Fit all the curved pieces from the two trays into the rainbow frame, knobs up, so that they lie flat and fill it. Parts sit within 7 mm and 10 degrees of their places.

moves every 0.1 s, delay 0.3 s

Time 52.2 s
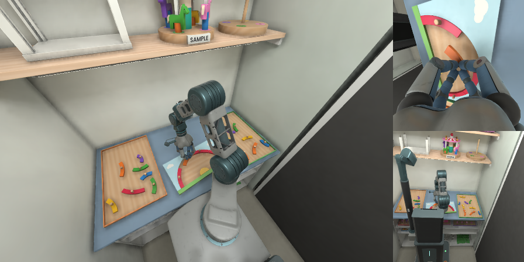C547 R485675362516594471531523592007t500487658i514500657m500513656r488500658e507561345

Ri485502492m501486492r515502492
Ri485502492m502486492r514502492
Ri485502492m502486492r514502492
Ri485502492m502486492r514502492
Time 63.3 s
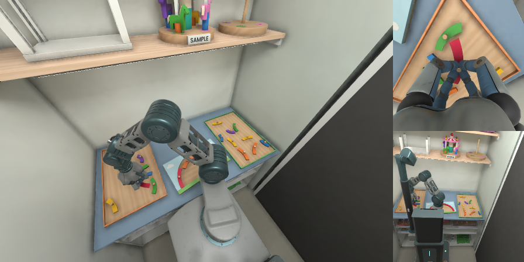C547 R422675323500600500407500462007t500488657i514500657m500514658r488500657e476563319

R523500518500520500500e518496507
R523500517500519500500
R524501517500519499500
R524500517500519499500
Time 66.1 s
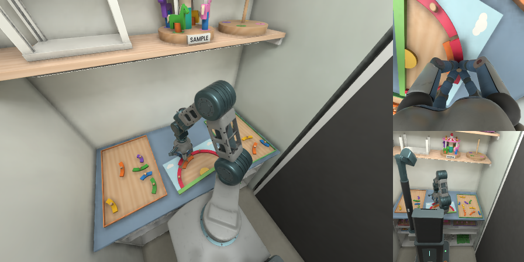C547 R479678365500600500479500598007t500488657i514500657m500514658r488500657e513557335

R500504499
R501506499500499500500
R501506499501498500500
R501506499
R500506499
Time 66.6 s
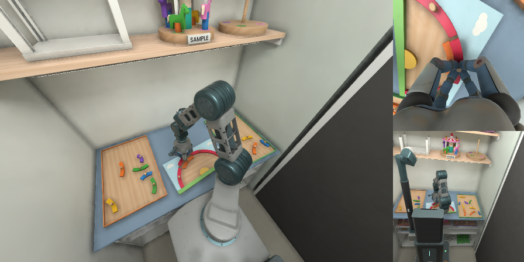C547 R479679365500600500479500598007t500488657i514500657m500514658r488500657e513557335

R499506500
R500506500
R500506500
R500506500
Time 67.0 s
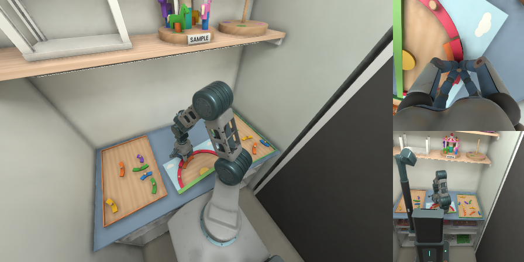C547 R480681365500600501478499597007t500488657i514500657m500514658r488500657e511558336

R499506500
R500506500r514501492
R500506500
R499506500
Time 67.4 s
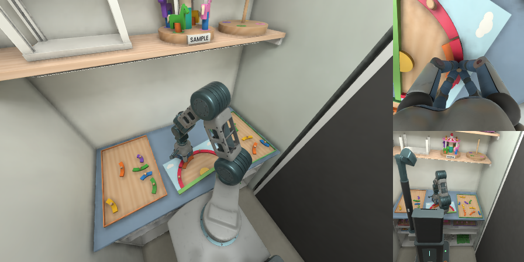C547 R480684365500600501478499597007t500488657i514500657m500514658r488500657e510559337

R499506500e500505502
R500505500
hold
hold
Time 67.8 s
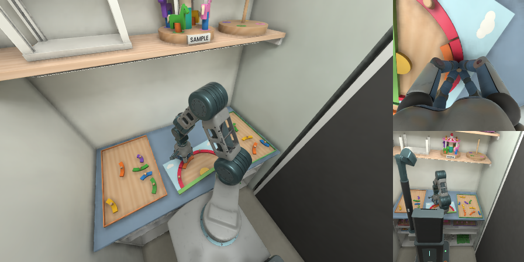C547 R480686365500600501478499597007t500488657i514500657m500514658r488500657e508560338

Rt500507496i489501494m500488493r511501494
Rt500502499i496500498m500496498r504500498
Rt500499500i501500500m500501500r499500500
Rt500497500i503500500m500503500r497500500
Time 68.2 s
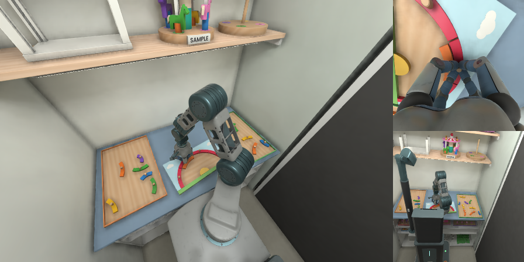C547 R479687365500600501478499597007t500488657i514500657m500514658r488500657e509561339

Rt500495500i505500500m500505500r495500500
Rt500491500i509500500m500508500r491500500
Rt500491500i506500500m500508500r491500500
Rt500491500i502500500m500507500r492500500
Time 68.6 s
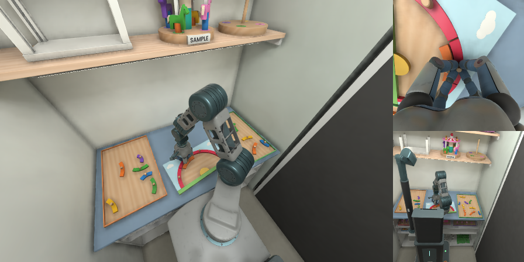C547 R479687365500600501478499597011t500486657i516500657m500516658r486500657e508561339

Rm500503500r495500500
R500497500t500497500i499500500m500499499r499500500
R500492500t500505499i495500498m500491497r508500498
R503486500500499500500t500510497i489500495m500486494r514500494
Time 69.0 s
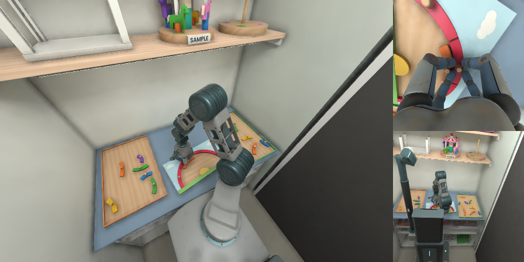C547 R479687365500600501478499597028t500476657i522500657m500524657r477500657e508561339

R507483501t500511496i487500493m500485493r516500493
R515485503500499500500t500497501i502500501m500503501r498500501
R524490506500499500500t500498501i501500501m500502501r499500501
R535495508500498500500t500495503i506500504m500506504r493500504
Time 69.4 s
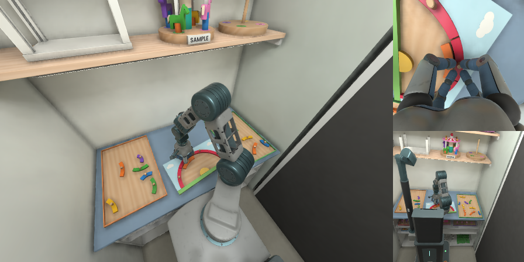C547 R480683365500600501477499597014t500482655i515500654m500515654r485500654e511560337

R544499509t500502500i498500500m500498500r502500500
R550500510499498500500t500506498i492500497m500492497r508500497
R552500511t500499501i505500502m500505502r495500502
R554501511500498500500r492500503
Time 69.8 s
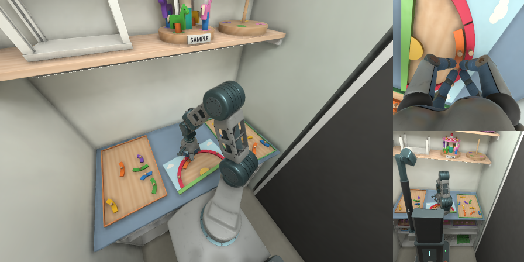C547 R492679367500600501475499597018t500480656i516500655m500517655r484500655e520557334

R554501511
R554500512500499499500t500498501
R554500512500498499500
R554501511
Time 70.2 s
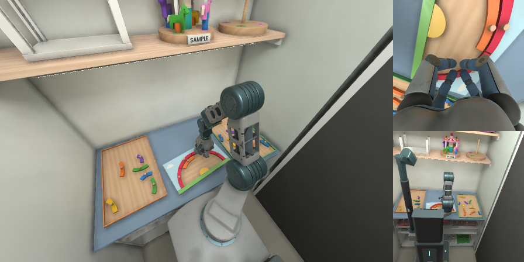C547 R514679372500600501472499596020t500480657i519500656m500519656r481500656e532556334

R554501511500499500500
R553500512500498500500
R553500511
R554500511500498499500e528508500
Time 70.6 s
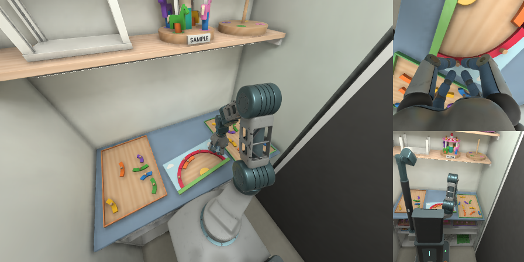C547 R534679376500600500470500595023t500479657i521500657m500521657r479500657e544556333

R554501511
R554501511500498500500
R553500512
R554500512501499499500
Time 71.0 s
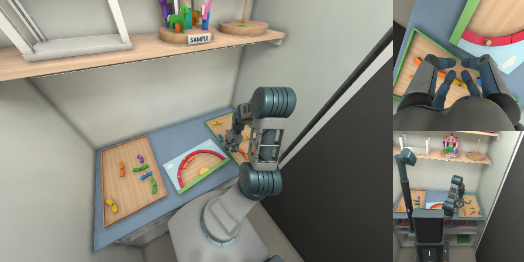C547 R559679381500600500467500594023t500479657i521500657m500521657r479500657e556559334

R553500511501498499500
R550501510
R546501510500499500500
R537502508500499500500
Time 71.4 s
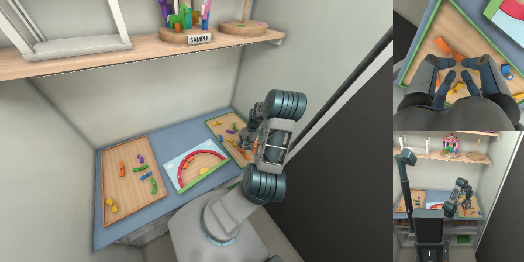C547 R582679386500600500465500594023t500479657i521500657m500521657r479500657e567563336

R527504506500498499500
R516506503
R508507502
R503505501
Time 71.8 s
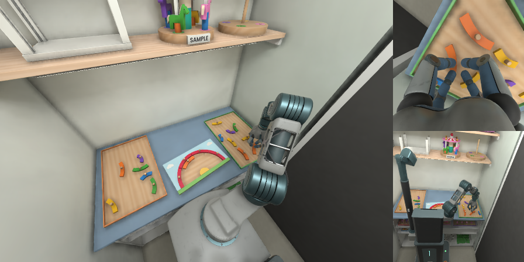C547 R600680390499600500463500593023t500479657i521500657m500521657r479500657e576568338

hold
R500501500
hold
hold
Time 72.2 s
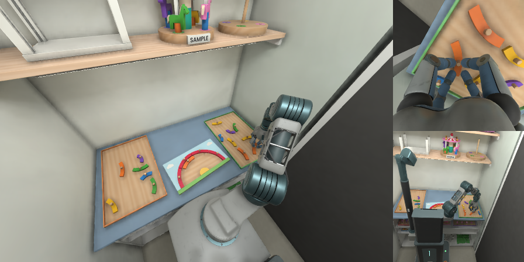C547 R603682390500600500462500593023t500479657i521500657m500521657r479500657e579571340

R500506500
R499512500
R499514500
R500512500t500505500i496500500m500496500r505500500
R500508500
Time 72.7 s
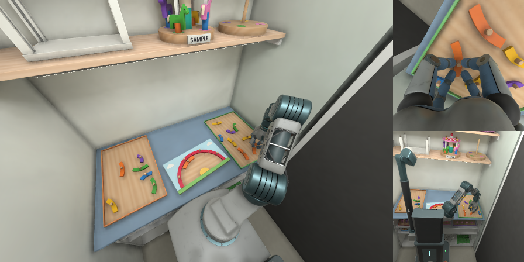C547 R603683390500600500462500593023t500479657i521500657m500521657r479500657e579571341

R500505500t500505500i495500500m500496500
Rt500505500i495500500m500496500r505500500
Rt500505500i495500500m500496500r505500500
Rt500505500i495500500m500496500r505500500
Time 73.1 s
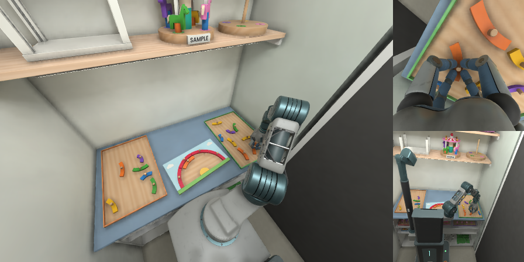C547 R603688390500600500462500593016t500483657i518500657m500518657r482500657e580573343

R500500500t500501500i499500500m500499500r501500500
R500498500t500504498i494500497m500494497r506500497
R500495500t500507495i488500493m500488493r512500493
R500489500t500510494i485500491m500485491r515500491
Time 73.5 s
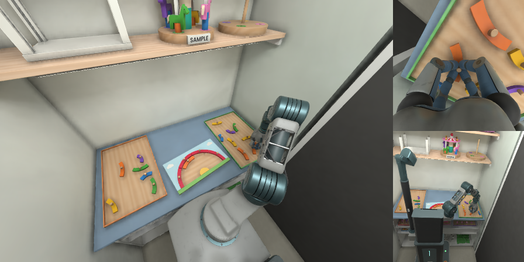C547 R603688390500600500462500593010t500487658i514500658m500516658r486500658e580574343

R499484500500499500500
R497481499
R493480497500498500500m500486493
R486483494500496500500
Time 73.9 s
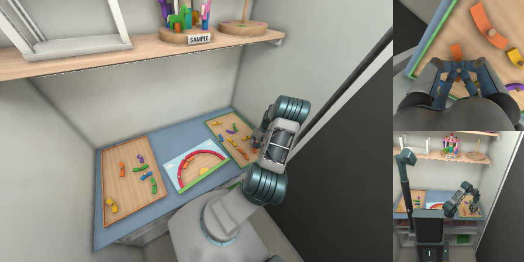C547 R603685390500600500462500593007t500488657i513500657m500515657r487500657e579572342

R478488490500495500500e490488485
R468493486500494500500
R461496482500494501500
R454498480499494501500
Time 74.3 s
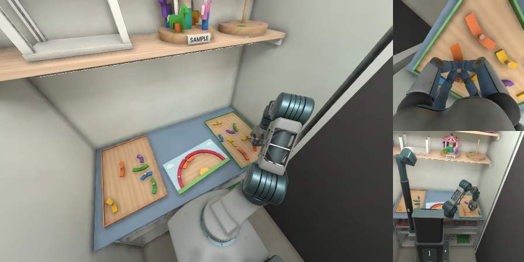C547 R599677389501600500458500591007t500488657i513500657m500515657r487500657e576567338

R451500479499494500500
R451500478500494500500
R451500478500494500500
R451500479499494501500
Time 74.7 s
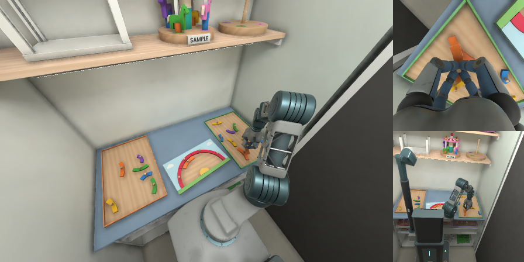C547 R584675382500600500451500587007t500488657i513500657m500515657r487500657e569561331

R450501479499494501500
R450501478500494501500
R451501478500494500500e483496487
R451500479499494500500e487499487
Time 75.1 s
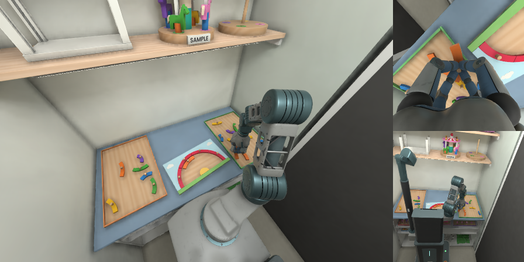C547 R561675372500600500443500582007t500488657i513500657m500515657r487500657e560556325

R451500478499494501500e488501489
R451501478500494501500e487501490
R451501478500494501500e485502493
R450500479500494501500e483500496
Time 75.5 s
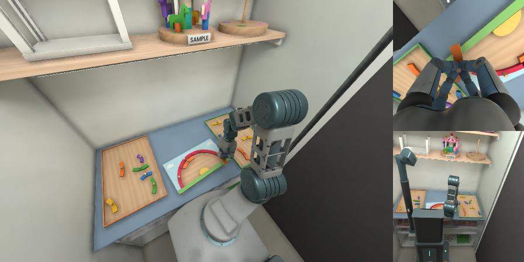C547 R543675364501600500437500578007t500488657i513500657m500515657r487500657e552554320

R450500479499494500500e480500499
R451501478499494500500e479501500
R451501478500493501500
R450500478500493501500
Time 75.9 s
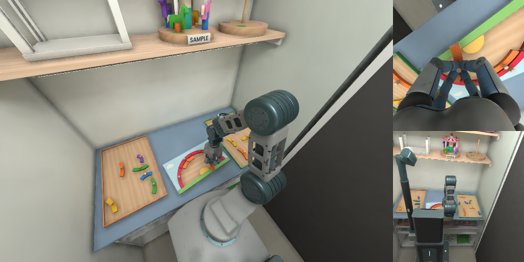C547 R519675354500600501430500571007t500488657i513500657m500515657r487500657e546554316

R451500479500494500500
R454501480499494500500
R458501482499494501500
R466502485500494501500
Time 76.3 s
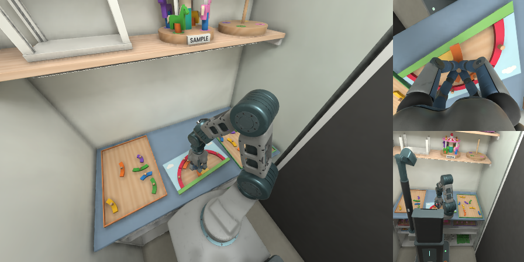C547 R499676345500600501423500564007t500488657i513500657m500515657r487500657e536554317

R475504489500495501500
R485506494500496500500
R492506497
R497505499
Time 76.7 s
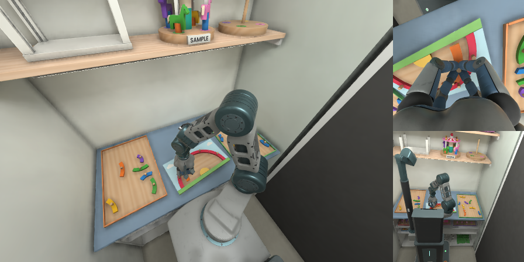C547 R483676337501600500418500558007t500488657i513500657m500515657r487500657e526556318

R500503499500500501500t500508496i486501492m500486492r514501492
hold
hold
hold
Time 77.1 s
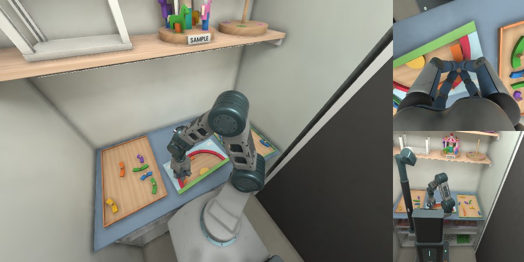C547 R479678336501600500417500556007t500488657i513500657m500515657r487500657e521557319

R501506500
R501511500
R501513499
R500512499500501500500
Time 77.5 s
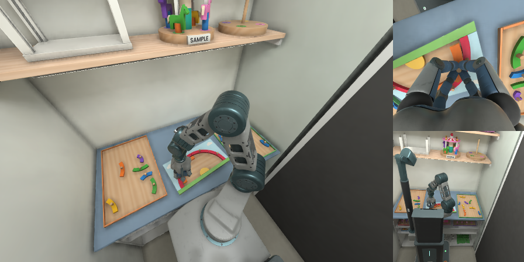C547 R480678336500600500417500556007t500488657i513500657m500514657r487500657e521557319

R501511500
R500510501
R499508500
R498507499
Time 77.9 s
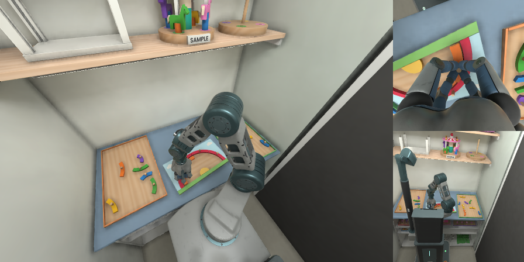C547 R480684336500600500417500556007t500488657i513500657m500514657r487500657e518559320

R498506499
R499504500
hold
R500502500i486501492r514501492
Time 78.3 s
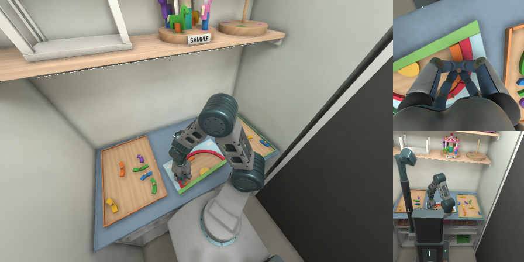C547 R480687336500600500417500556007t500488657i513500657m500514657r487500657e515560322

Ri486501492r514501492
Ri486501492r514501492
Ri486501492r514501492
R500500500i486501492r514501492
Ri486501492r514501492
Ri486501492r514501492
R500501500i486501492r514501492
Rt500505498i492501496m500491496r508501496
Rt500501499i499500499m500499499r501500499
Rt500498500i502500500m500502500r498500500
Rt500496500i504500500m500504500r496500500
Rt500492500i506500500m500506500r494500500
Rt500491500i508500500m500507500r493500500
Rt500492501i508500501m500505501r494500501
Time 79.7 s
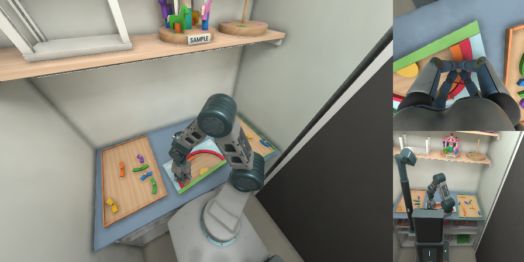C547 R479687336500600500417500556010t500487657i514500657m500516657r486500657e514561322

Rt500494501
R500499500t500497501i502500501m500500501
R500496500t500502499i496500498m500496498r504500498
R499491500t500508497i489500495m500490495r511500495
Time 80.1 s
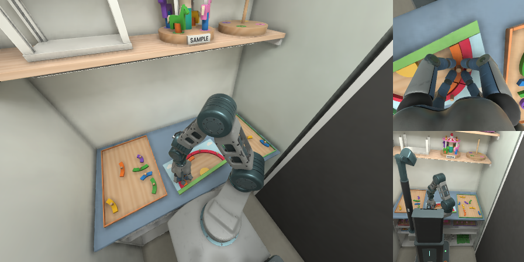C547 R479687336500600500417500556024t500479657i521500657m500522657r480500657e514561322

R496486501500499500500t500511495i484500493m500486493r515500493
R491484502500498500500t500499501i502500501m500501501r499500501
R483487503500498500500t500499501i500500501m500500501r499500501
R474492504500498500500t500494503i509500504m500508504r490500504
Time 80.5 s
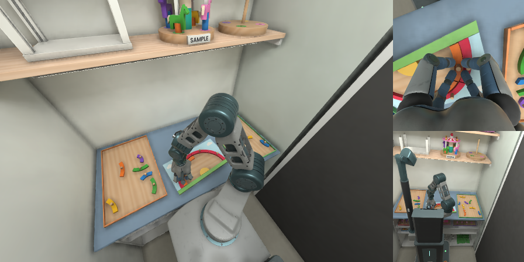C547 R479685336500600500417500556021t500479656i520500656m500519656r482500656e516560321

R463496505500497500500i506500503m500506503r493500503
R455499506500497500500
R451501507500497500500
R449501508500496500500
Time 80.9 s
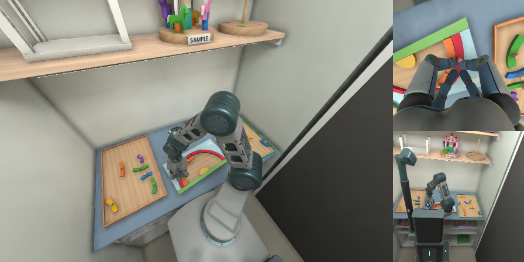C547 R472680337500600500416500554017t500481656i516500655m500516655r485500655e515559321

R448501508500496500500
R448500507500497500500
R448500507500497500500
R448500507501497501500e466519505
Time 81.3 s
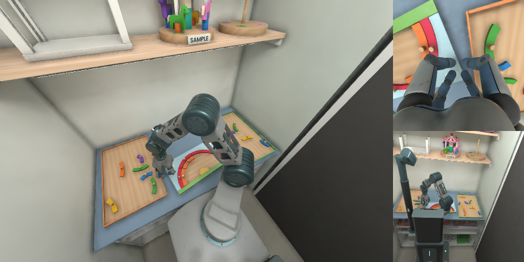C547 R453680340500600500413500550024t500478657i521500657m500521657r479500657e501563325

R448501508501497501500
R448501508500497501500
R448501508500497501500
R448501507501497500500
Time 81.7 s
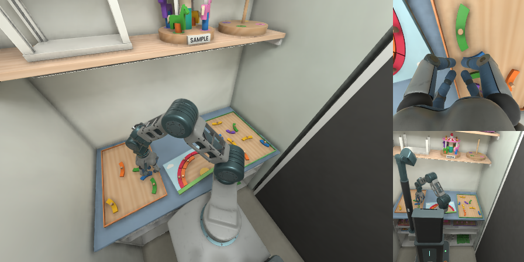C547 R431679343501600500411501545024t500478657i522500657m500521658r479500658e485570328

R448500507501496500500
R449500507500496501500
R453501508500497501500
R459501506501497501500
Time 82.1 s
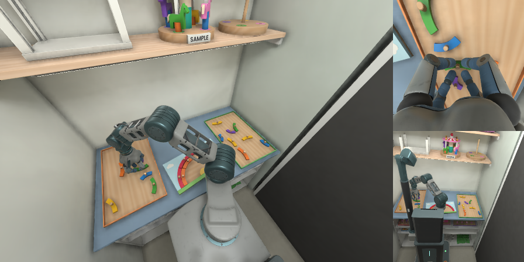C547 R409679346501600500409501542024t500478657i522500657m500521658r479500658e469578331

R466503504501497501500
R476505503500498501500
R487506503
R494506502501499501500
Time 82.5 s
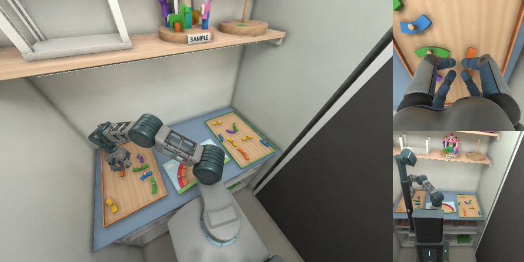C547 R391679349501600499407501537024t500478657i522500657m500521658r479500658e453588331

R498504500
R499502500
R500501500500500500500
hold
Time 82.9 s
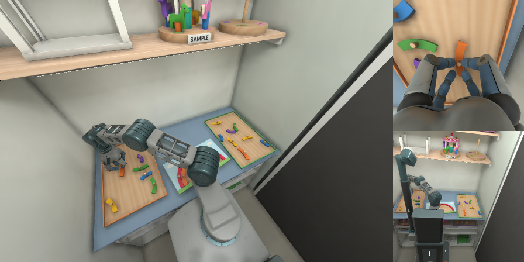C547 R382681350500600500406500535024t500478657i522500657m500521658r479500658e447592331

hold
hold
R500506500
R500512500
R501514500500499500500
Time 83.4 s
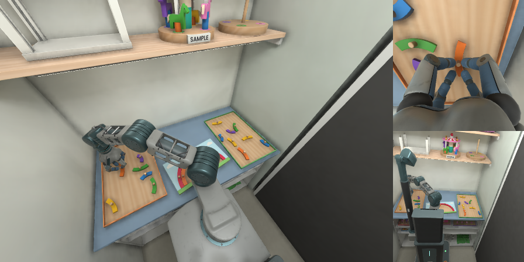C547 R382682350500600500406500534024t500478657i522500657m500521658r479500658e447593331

R501511500t500504500i495500500m500495500r505500500e499509502
R500507500
R500505500t500504500i495500500m500495500r505500500
Rt500504500i495500500m500495500r505500500
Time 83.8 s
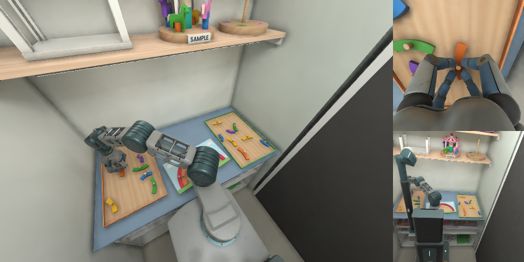C547 R382686350500600500406500533024t500478657i522500657m500521658r479500658e446594331

Rt500504500i495500500m500495500r505500500
Rt500504500i495500500m500495500r505500500
Rt500504501i499500500r501500500
R500499500t500502499i495500497m500495497r505500497
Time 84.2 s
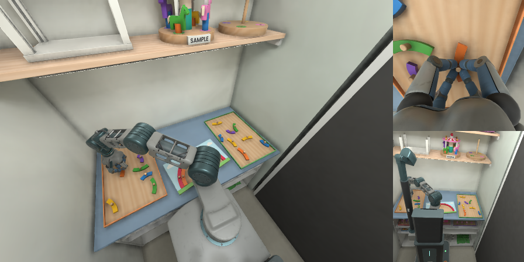C547 R382688350500600500406500533013t500484657i516500658m500515658r485500658e446597331

R500496500t500505497i489500494m500489494r511500494
R500489500t500509494i483500491m500484491r517500491
R501483500i484500491m500485491r516500491
R504480501500498500500
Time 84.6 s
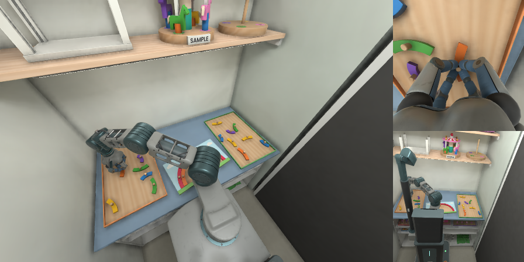C547 R382688350500600500406500533009t500486658i515500658m500514659r486500658e446597331

R508480502500495500500
R515483503500491500500
R525488504500488499500m500487493
R536493507500487499500
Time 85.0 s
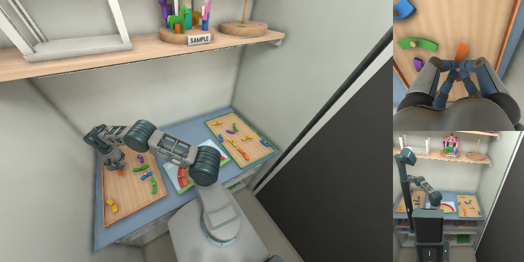C547 R382682350500600500405500532007t500486657i513500657m500512657r487500657e448594331

R544496509499486500500
R551498511499485500500
R554499511500485500500e544482505
R555500511500485499500
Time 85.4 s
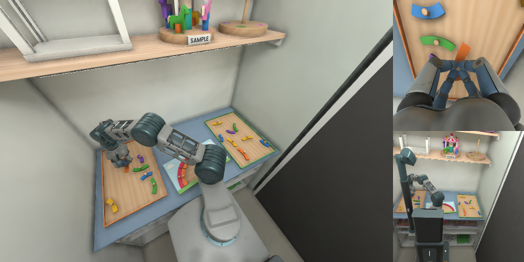C547 R395676352500600501401500515007t500486657i513500657m500512657r487500657e457586332

R555500511499486499500
R555500511499486499500
R555500511500485499500
R555500511500485500500
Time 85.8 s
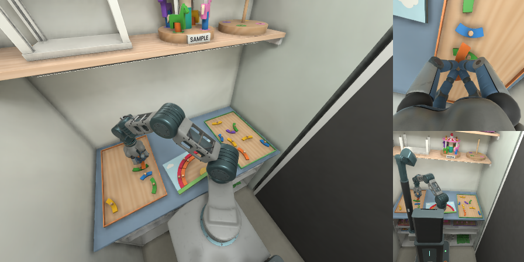C547 R417675357500600501400500493007t500486657i513500657m500512657r487500657e475577335

R555501511500486500500
R555501511500486499500
R555500511500485499500
R555500512500485499500
